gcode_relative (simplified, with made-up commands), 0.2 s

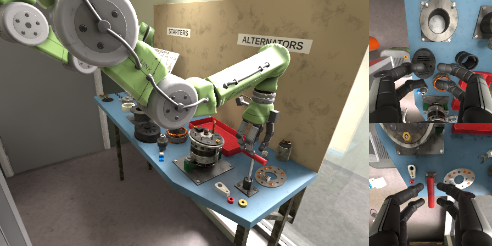R 570 -219 163, -1 1 -100, 100 -1 -1, 25, tips 19 -20 147, 18 20 147, -18 21 146, -18 -21 146. L 487 336 194, 0 -1 -100, 100 0 0, 22, tips 18 19 131, 18 -19 130, -18 -18 130, -18 18 130. Base. Camera 68 -541 500, 54 72 -43, 81 -58 4

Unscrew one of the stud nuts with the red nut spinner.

T1 G91 G1 X-0.3 Y-0.1 Z-0.4 A-0.2 B-0.3 C-0.2 S24.8
T2 G91 G1 X0.0 Y0.0 Z0.0 A0.0 B0.0 C0.0 S21.9
